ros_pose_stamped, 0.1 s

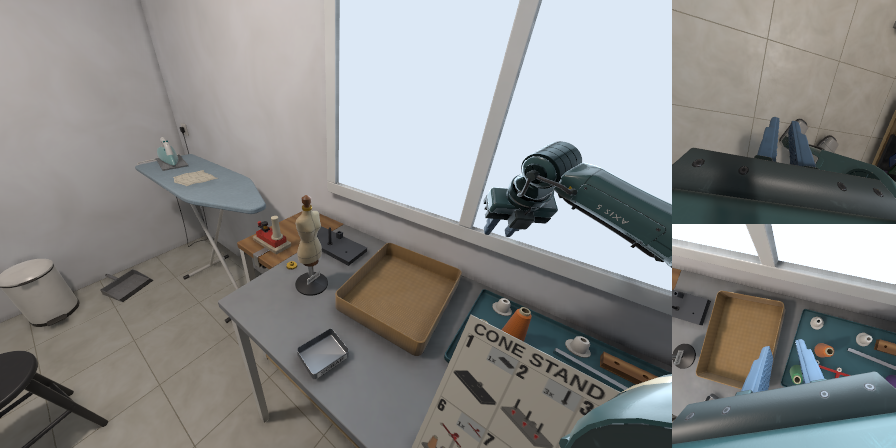R 486 -552 1124, 40 -25 -88, -52 -85 1, 34. L 61 353 487, 21 -1 -98, 49 -86 12, 15. Base. Camera 115 -29 1450, 81 -28 -51, -33 -95 0
right_pose: {position: {x: 0.4864, y: -0.5518, z: 1.1236}, orientation: {x: 0.934, y: -0.264, z: 0.232, w: 0.069}}
right_gripper: {position: 0.0337}
left_pose: {position: {x: 0.0607, y: 0.3531, z: 0.4866}, orientation: {x: 0.960, y: 0.260, z: 0.103, w: 0.034}}
left_gripper: {position: 0.0150}
base: {forward: 0.0000, left: 0.0000, turn_left: 0.000}

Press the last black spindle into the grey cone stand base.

right_pose: {position: {x: 0.4864, y: -0.5519, z: 1.1235}, orientation: {x: 0.934, y: -0.264, z: 0.232, w: 0.068}}
left_pose: {position: {x: 0.0606, y: 0.3531, z: 0.4867}, orientation: {x: 0.960, y: 0.259, z: 0.103, w: 0.034}}
base: {forward: -0.0271, left: -0.0253, turn_left: -0.055}
